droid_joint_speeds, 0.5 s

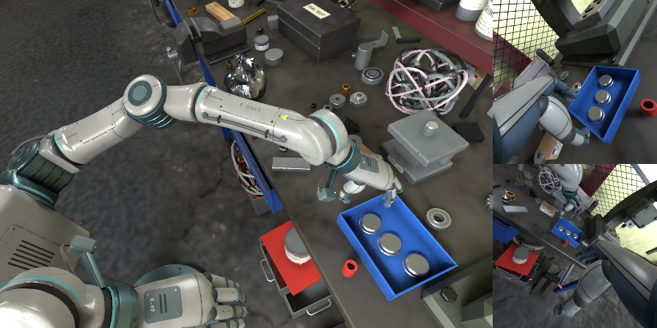R joints 144 34 64 111 87 67 -149, 489 0 241, 0 0 -100, 91 41 0, 93, tips 15 -10 122, 21 103 119, 4 105 123, -13 105 119, -28 101 98. L joints 109 32 63 53 -68 -59 43, 763 256 131, 4 0 -100, -100 -6 -4, 63, tips 15 -9 122, 23 -87 123, 6 -86 123, -8 -31 78, -18 -32 70. Torso joints 736. Camera 628 -43 683, -21 55 -81, 98 16 -14

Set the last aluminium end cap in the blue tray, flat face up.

[0.00, 0.00, 0.00, 0.00, 0.00, 0.00, 0.00, 0.00, 0.000, 0.000, 0.000, 0.000, 0.000, 0.000, 0.000, 0.000, 0.000, 0.000, 0.000, 0.000, 0.000, 0.000, 0.000, 0.26, 0.23, -0.10, 0.48, -0.07, -0.08, 0.26, 0.32, 0.000, 0.000, 0.000, 0.000, 0.000, 0.000, 0.000, 0.000, 0.000, 0.000, 0.000, 0.000, 0.000, 0.000, 0.000, 0.001]
